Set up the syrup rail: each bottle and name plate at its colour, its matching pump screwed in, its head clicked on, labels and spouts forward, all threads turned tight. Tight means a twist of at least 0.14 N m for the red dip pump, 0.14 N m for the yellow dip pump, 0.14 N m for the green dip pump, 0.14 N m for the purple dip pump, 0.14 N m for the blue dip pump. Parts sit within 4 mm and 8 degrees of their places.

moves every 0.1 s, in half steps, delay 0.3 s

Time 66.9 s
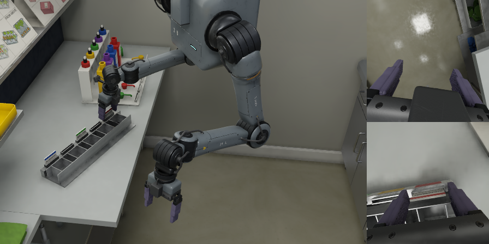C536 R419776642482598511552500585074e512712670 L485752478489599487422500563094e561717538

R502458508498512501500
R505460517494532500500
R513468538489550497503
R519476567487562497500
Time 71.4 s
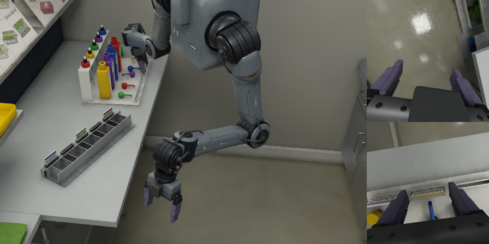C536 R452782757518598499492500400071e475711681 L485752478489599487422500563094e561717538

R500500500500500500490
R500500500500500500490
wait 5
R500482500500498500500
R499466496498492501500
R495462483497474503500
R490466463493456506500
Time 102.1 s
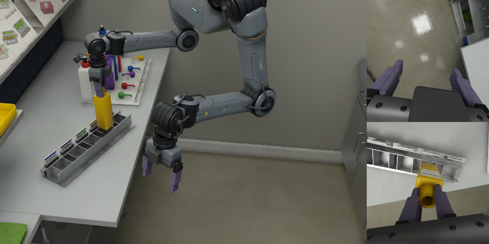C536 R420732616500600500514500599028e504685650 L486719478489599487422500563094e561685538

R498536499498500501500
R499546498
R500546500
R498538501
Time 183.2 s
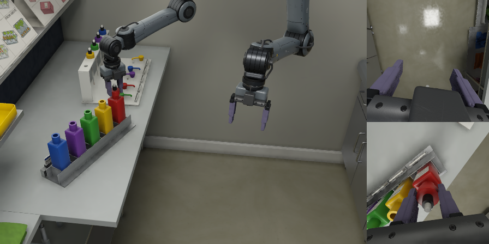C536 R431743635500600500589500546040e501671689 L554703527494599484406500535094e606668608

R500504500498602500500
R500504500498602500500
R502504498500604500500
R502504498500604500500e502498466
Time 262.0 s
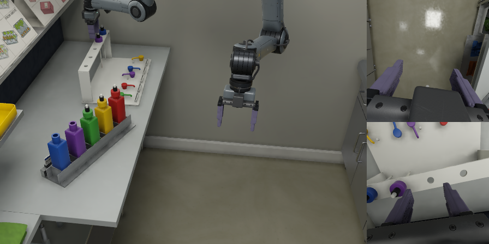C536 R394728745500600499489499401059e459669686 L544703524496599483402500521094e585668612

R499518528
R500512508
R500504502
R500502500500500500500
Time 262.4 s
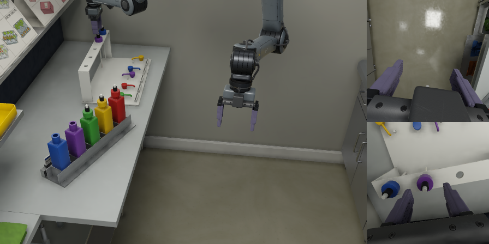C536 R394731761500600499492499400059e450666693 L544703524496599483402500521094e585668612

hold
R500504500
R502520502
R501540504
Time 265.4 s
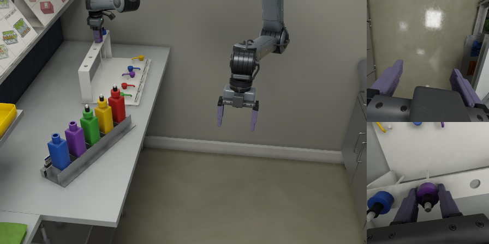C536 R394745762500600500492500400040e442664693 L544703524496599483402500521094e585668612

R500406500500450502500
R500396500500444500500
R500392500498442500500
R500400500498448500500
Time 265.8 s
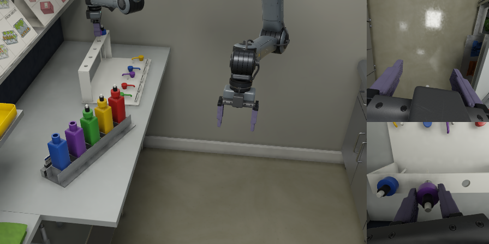C536 R394733762500600500515500401040e446665694 L544703524496599483402500521094e585669612

R500414500498454500500
R500436490500462500500
R501456474500468502500
R504474446500464502500
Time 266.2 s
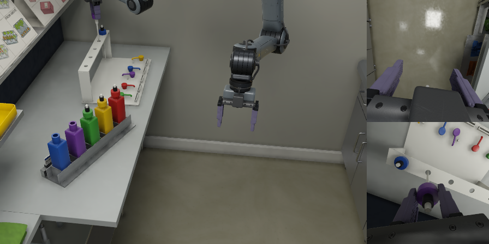C536 R394710762500600500553500415040e455666698 L544703524496599483402500521094e585669612

R506484418499452504500
R507490400501446504500e547516446
R507494391502444502500
R509496392502442502500
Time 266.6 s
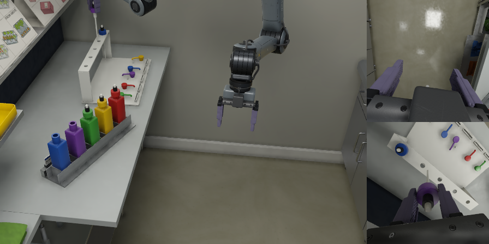C536 R394702753499600501575501434040e459667697 L544703524496599483402500521094e585669612

R507496391502442502500
R508498394502444502500
R508498396502444502500e548500464
R506498393502442502500e550496475
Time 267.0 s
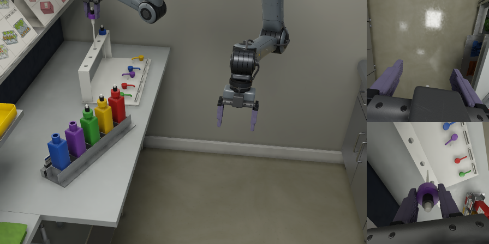C536 R396700730496600501596504472040e470670684 L544703524496598483402500521094e585668612

R506498393502442500500e547494477
R506498393504444503500e545492490
R506498393504444503500e545492521
R508498394504442503500e534492533
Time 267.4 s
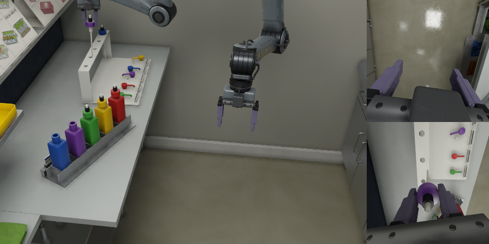C536 R398699706494600501599506516040e481670676 L544703524497599483402500521094e585668612

R508498394504442503500e522494525
R507498391504442503500e511496518
R506498393504444501500
R506498395504444501500
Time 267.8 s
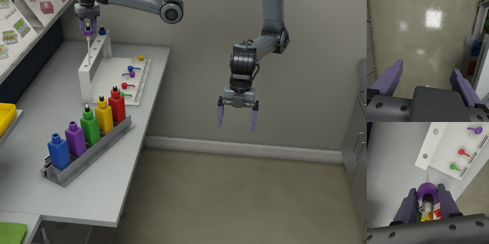C536 R399699682491600502582506557040e490668680 L544703524497599483402500521094e585668612

R506500393504444503500
R507500391506442503500
R506498393506442501500
R504498393506444501500
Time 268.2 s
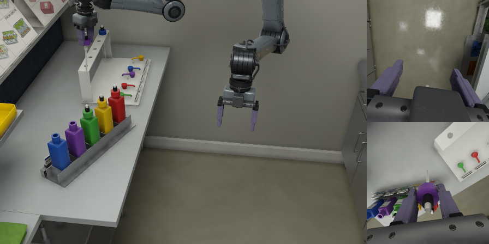C536 R401698658490599501550504586040e490668684 L544703524496599483402500521094e585668612

R504500393506444501500
R504500393508442502500
R504498393508442502500
R506496393508444502500
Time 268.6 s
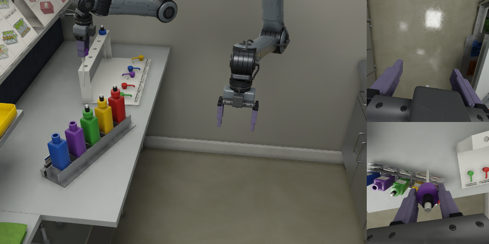C536 R403698634487599501509500600040e482669685 L544703524496599483402500521094e585668612

R506498393508444502500
R507498391508444502500
R506498393508444502500
R508500398507446503500
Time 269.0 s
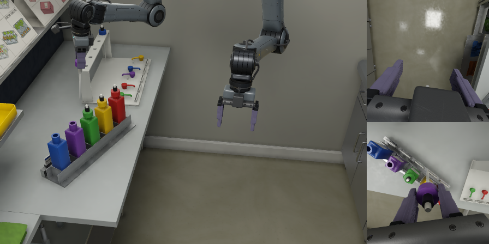C536 R404698611486599502465493594040e469671676 L544703524496598483402500521094e585668612

R506502405506450503500
R504504425506460501500
R503506452504474501500
R503506476502486502500
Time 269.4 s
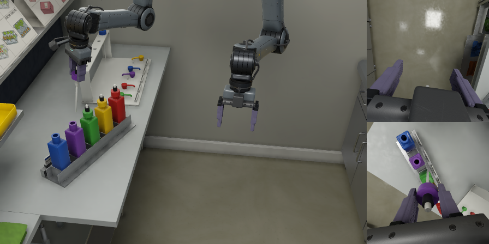C536 R406698588483598502430486570040e459669662 L544703524496598483402500521094e585668612

R500504492
R498500498
R500500500500500500500
hold
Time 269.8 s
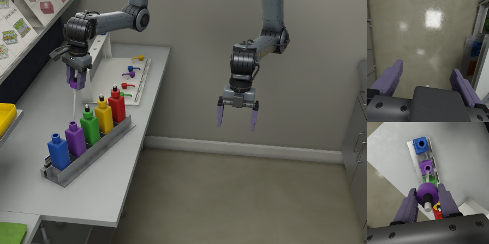C536 R407699578481598502419483556040e455667655 L544703524496599483402500521094e585668612

R496514501500500498500
R486542499499500496500
R475566501498500489500
R469580502499500484500
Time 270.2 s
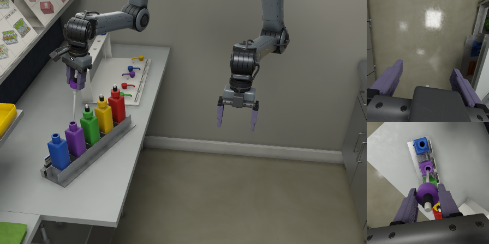C536 R407699578481598502419484556040e454667655 L544703524496599483402500521094e585668612

R469586500499500482500
R475590501499500485500
R483586503502500492500
R489576502
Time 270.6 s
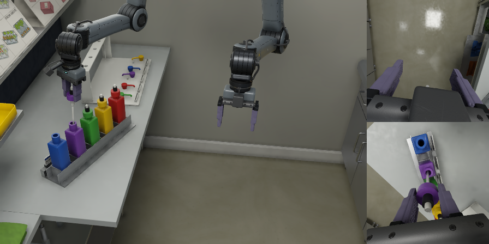C536 R401715578491600502418492556040e452666654 L544703524496599483402500521094e585668612

R493562503
R497548504
R497536504
R498528502
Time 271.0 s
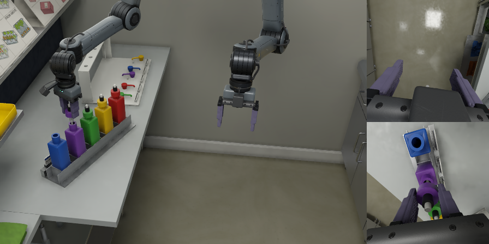C536 R398733579497600502417496556040e446663652 L544703524496598483402500521094e585668612

R498522500
R500518498500500498500
R502514498499500496500e489494496
R502510498497500495500e488496498
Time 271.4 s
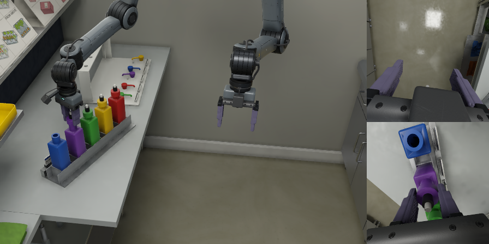C536 R398741579497600502418497556040e443663652 L544703524496599483402500521094e585668612

R502506498496500497500e494496499
Re498498500
hold
R502502498
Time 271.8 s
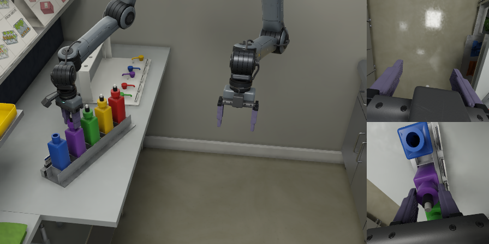C536 R398743579500600501418499557040e441662651 L544703524496599483402500521094e585669612

hold
R502502498498516498500
R502502498498544498500
R502502498498574500500
R502502500498596500500
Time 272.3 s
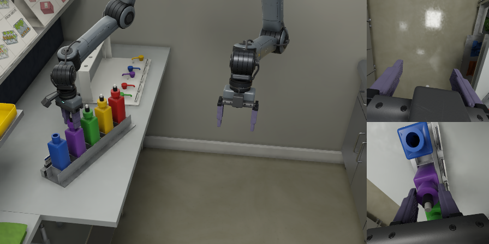C536 R398743579499600501418499557040e440661651 L544703524496599483402500521094e585668612

R502502498498606500500
R502502498500608500500
R502502500500610500500
R502502500498610500500e530502481
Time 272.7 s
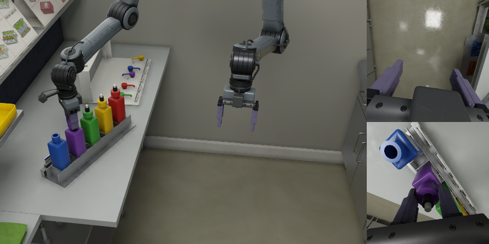C536 R398743579500600500456500590040e445663650 L544703524496599483402500521094e585668612

R502502500498610500500
R502502500500610500500
R502504500500610500500
R502504500500610500500
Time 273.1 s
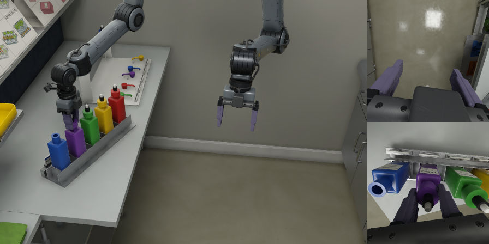C536 R398744579500600500536500593040e451663647 L544703524496599483402500521094e585668612

R502504500500610500500
R502504500500610500500e512484458
R502502500500610500500
R502504500500610500500
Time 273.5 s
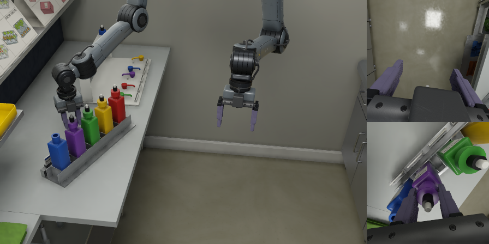C536 R398744578500600500593500536040e454662642 L544703524496599483402500521094e585668612

R502504500500610500500
R502504500500610500500
R502504500500610498500
R504504501500610498500
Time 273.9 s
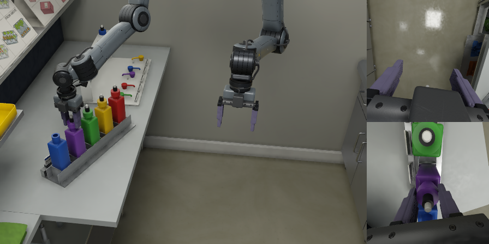C536 R398744578500600499589500455040e457658633 L544703524496599483402500521094e585668612

R504504501500610498500
R504504501500610498500
R504504501500610498500e497486483
R504504501500610498500e499498496
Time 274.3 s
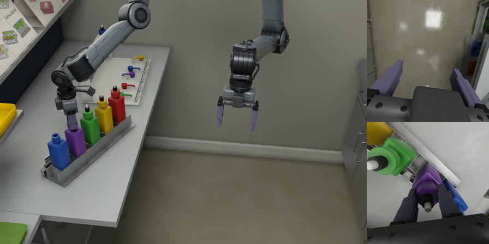C536 R398744578500600500527500404040e457653625 L544703524496598483402500521094e585668612

R504504501500608500500e500502502
R504504501500608498500e500502502
R504504501500610498500e498500502
R504504501500610498500e500500500
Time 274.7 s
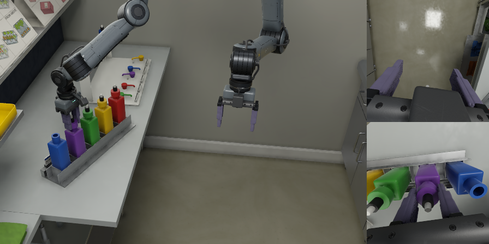C536 R398744578500600500447500415040e457650621 L544703524496599483402500521094e585669612

R504504501500608500500e500498498
R504504501500608500500e500498498
R504504501498610498500e498500500
R504504501498610498500e500502502
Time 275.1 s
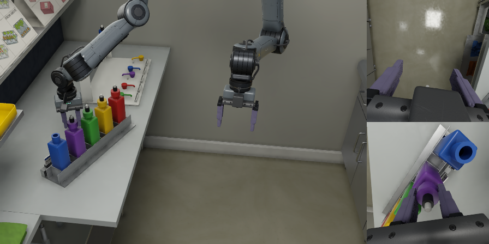C536 R398744578500600500402500482040e457650621 L544703524496599483402500521094e585669612

R504504501500594500500e499502504
R502504500500570500500
R502504500498544498500
R504502501500518500500
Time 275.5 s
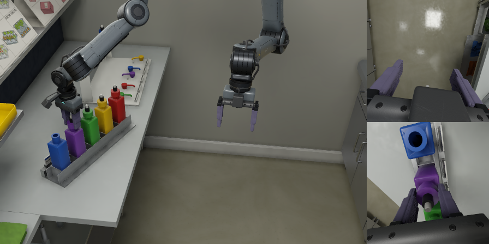C536 R398744579500600500421500561040e457649620 L544703524496599483402500521094e585669612

R504502501500504500500
hold
hold
R502504500500500498513
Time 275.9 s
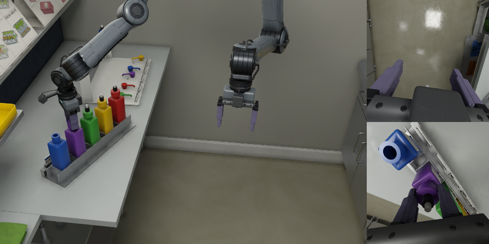C536 R398744578500600500447499585040e457648620 L544703524496599483402500521094e585668612

hold
hold
hold
hold
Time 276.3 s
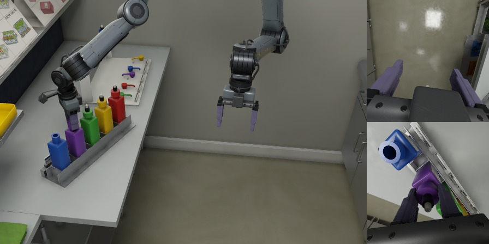C536 R398744578500600500448500585040e457648619 L544703524496599483402500521094e585668612

hold
R498498500498482500500
R500498500498454500500e505516515
R500500500500426500500
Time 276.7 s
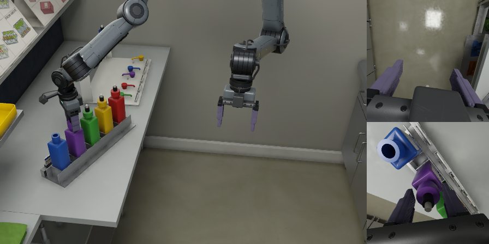C536 R398745579500600500448500585053e456648620 L544703524496599483402500521094e585668612

R500502500500406502500
R498500500500396502500
R502500500500392500500e499528538
R500500500500392500500
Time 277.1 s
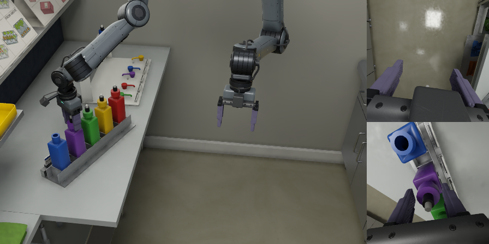C536 R398744579500600500423500564053e457651622 L544703524496599483402500521094e585668612

R500500500500392500500
R500500500500392498500
R500500500498392500500
R500500500498392500500
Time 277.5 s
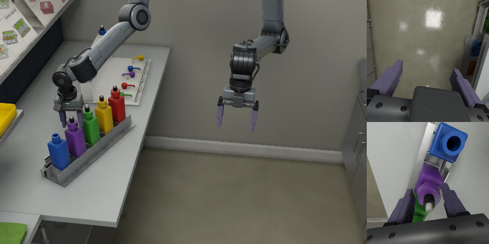C536 R398744578500600500401500488053e457656630 L544703524496599483402500521094e585668612

R500502500500392500500
R498500500500392500500
R500500502498392500500
R500500502498392498500
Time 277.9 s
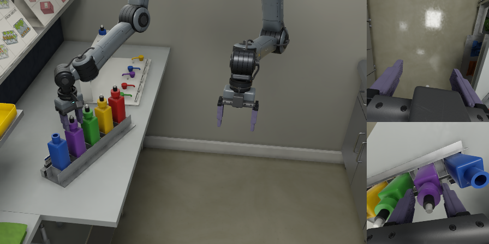C536 R398744578500600500442500418053e456661639 L544703524496599483402500521094e585668612

R500500500500394498500
R498500498500394500500
R500500500498392500500
R500500500498392500500
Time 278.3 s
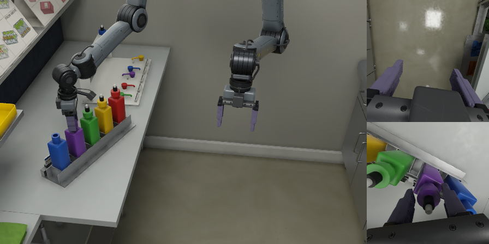C536 R398745579500600500522500402053e453663646 L544703524496599483402500521094e585668612

R498500500500392500500
R500500498500392500500e460490507
R498500500500392498500
R500500502500394498500
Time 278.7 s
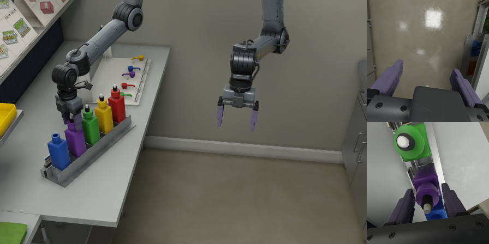C536 R398744579500600500587500450053e448663649 L544703524496599483402500521094e585668612

R500500498500394500500
R500500498500392500500
R498498500500392498500
R500498500500392498500
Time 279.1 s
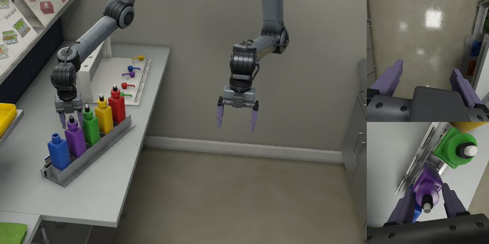C536 R398745579500600500595500530053e439661650 L544703524496599483402500521094e585669612

R500500500500392498500
R500500500500392498500
R500500500500394500500
R500500500500394500500e477480493
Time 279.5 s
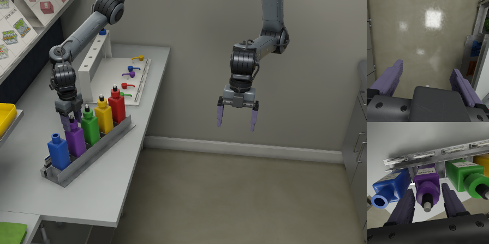C536 R398744578500600500541500591053e429655649 L544703524496599483402500521094e585669612

R500500500500392500500
R500500500500404498500
R500500500500430498500
R500500500498458500500
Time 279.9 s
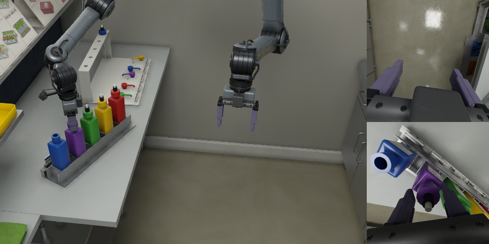C536 R398745579500600500461499592053e423650647 L544703524496599483402500521094e585669612

R500500500500482500500
hold
hold
R500500500500502500460
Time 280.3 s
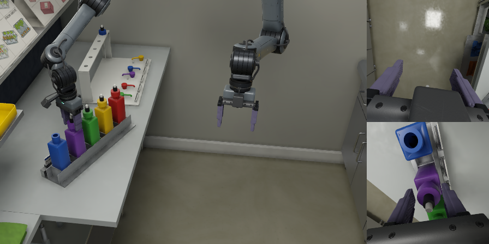C536 R398744579500600500418500558053e419646646 L544703524496599483402500521094e585669612

R500500500500502500460
R500500500498500500460
hold
R500500500500500500460
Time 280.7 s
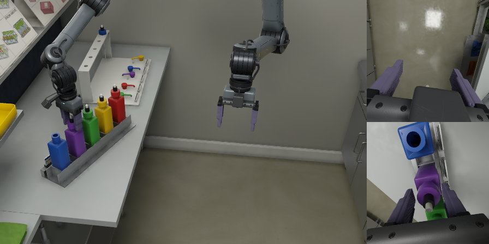C536 R398745579500600500417500556053e419646645 L544703524496599483402500521094e585669612

R502500498500500500490
R502500500500500500490
R500500500500500500490
hold
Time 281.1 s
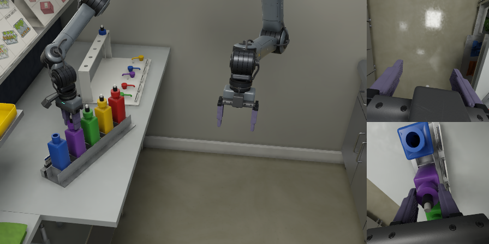C536 R398744579500600500417500556039e419646645 L544703524496599483402500521094e585669612

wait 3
R500500500500530500500
R500500500500564500500
R500500500500586500500
R500500498500600500500e527524509
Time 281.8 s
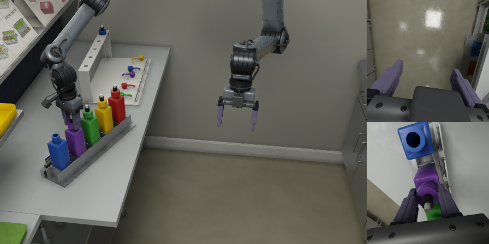C536 R398744579500600500417500556039e419646645 L544703524496599483402500521094e585669612

R500500500500608500500
R502500500500608498500
R500500500500608498500
R502500500500608500500
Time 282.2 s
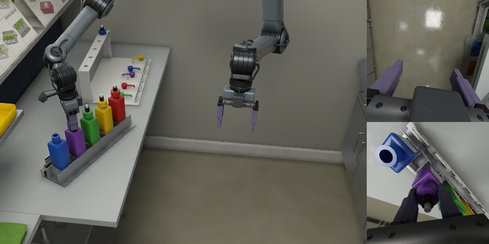C536 R398745578500600500465500594039e423650647 L544703524496599483402500521094e585668612

R502500500500608500500
R500500500500608498500
R500500500500610498500e547524501
R502500500500610498500
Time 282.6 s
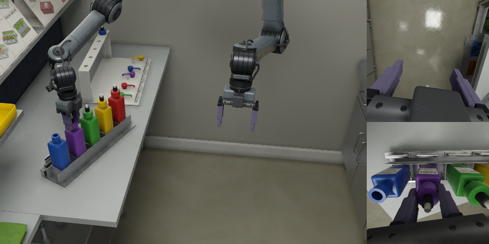C536 R398745578499600500546501589039e430656650 L544703524496599483402500521094e585668612

R502500500500608500500
R500500500500608498500
R500500500500608498500
R502500498500608500500
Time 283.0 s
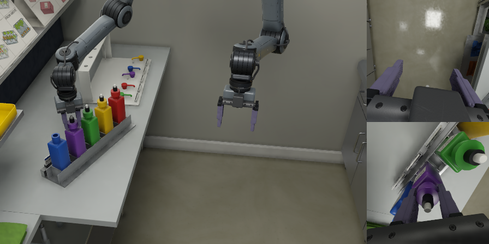C536 R398745578500600500597500525039e439661651 L544703524496599483402500521094e585668612

R502500498500608500500
R502500498500608500500
R502500500500608500500
R500500500500608500500
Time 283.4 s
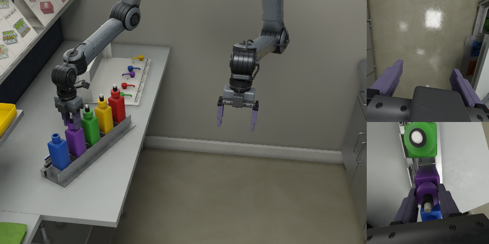C536 R398745579500600500584500446039e447663650 L544703524496599483402500521094e585668612

R500500498500608500500
R500500498500608500500
R500500498498606500500
R500500498498608500500
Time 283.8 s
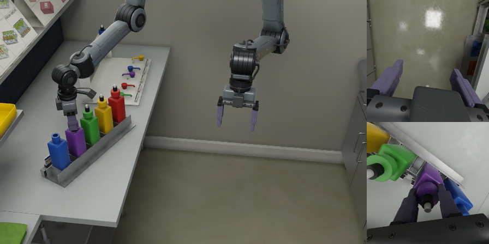C536 R398745579500600500516500401039e452663646 L544703524496599483402500521094e585668612

R500500498500608500500
R500500498500608500500
R500500498500608500500
R500500498500608500500
